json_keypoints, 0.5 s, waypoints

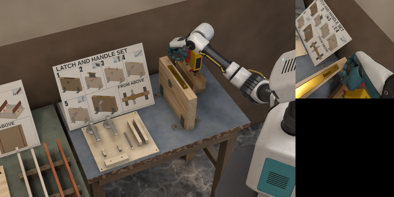R 560 -542 225, 6 -1 -100, 98 -18 6, 0, tips 17 35 106, 19 54 108, 7 43 69, -9 41 62, -21 40 56. Base. Camera 5 871 1498, 31 -63 -71, -90 -44 0
{"arm": {"points": [552.7, -539.8, 344.6, 550.2, -539.7, 224.3, 569.8, -543.3, 225.5], "thumb": [17.4, 35.3, 106.5], "index": [18.8, 54.1, 107.9], "middle": [6.7, 43.3, 69.3], "ring": [-9.5, 41.4, 61.6], "little": [-21.2, 40.2, 55.9]}, "base": [0.0, 0.0, 0.000]}

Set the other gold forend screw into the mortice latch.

{"arm": {"points": [562.0, -527.4, 339.0, 559.4, -527.6, 218.6, 579.1, -531.1, 219.9], "thumb": [17.5, 37.1, 105.7], "index": [18.9, 52.6, 107.2], "middle": [6.6, 43.3, 69.2], "ring": [-9.5, 41.5, 61.3], "little": [-20.7, 39.7, 56.3]}, "base": [-0.1, -0.1, 0.000]}
